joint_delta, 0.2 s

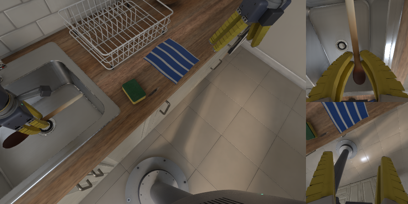R joints 102 36 -86 114 -116 118 -149, 507 -146 1158, 0 0 -100, 14 -99 0, 110. L joints 62 90 -75 128 -127 95 -41, 356 494 960, 0 0 -100, -78 -62 0, 17. Camera 176 185 1495, 40 -15 -91, -11 -99 11

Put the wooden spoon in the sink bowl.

R500500499500500500500500 L448510461471493397517497
